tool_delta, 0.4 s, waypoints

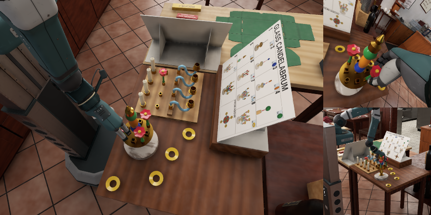R -164 587 276, 11 99 9, 65 0 -76, 44, tips 15 17 124, 21 76 126, 4 77 125. Base. Camera 799, -4 86 52, 100 5 0

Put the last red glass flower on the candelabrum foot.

R491502438499500505510t500495500i500505500m500505500 B500500500
